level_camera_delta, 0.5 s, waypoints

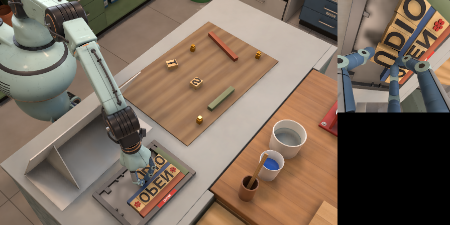R -74 1068 572, 17 98 -14, 72 -22 -66, 30, tips 0 -47 146, 8 7 147, -9 6 147. Base. Camera 1116, 1 79 62, 100 -1 0

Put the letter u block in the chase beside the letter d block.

R504510500500500500486t500511498i500494499m500493498
